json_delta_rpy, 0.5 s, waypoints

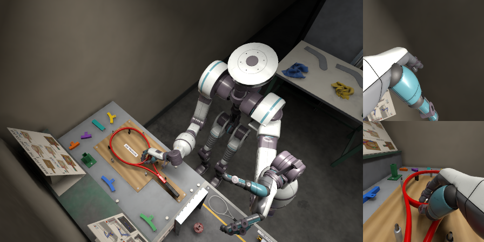R 587 -274 64, 53 -29 -79, -12 -95 28, 5, tips 22 50 152, 30 76 154, 6 77 154. L 713 323 906, 69 -71 16, -71 -63 30, 119, tips 21 14 152, 30 -130 154, 6 -130 154. Base. Camera 961 322 1596, -44 -35 -83, -68 73 5

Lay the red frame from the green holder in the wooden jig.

{"right": {"position": {"x": -1.8, "y": 0.2, "z": -1.5}, "rotation": {"roll": -0.3, "pitch": -0.7, "yaw": 2.5}, "grip": 0.00, "thumb": {"thumb_x": 2.8, "thumb_y": 24.4, "thumb_z": -10.7}, "index": {"index_x": -0.9, "index_y": -18.4, "index_z": -6.7}, "middle": {"middle_x": 0.5, "middle_y": -9.8, "middle_z": -4.3}}, "left": {"position": {"x": 0.7, "y": 0.2, "z": -1.3}, "rotation": {"roll": 0.0, "pitch": 0.1, "yaw": 0.0}}}
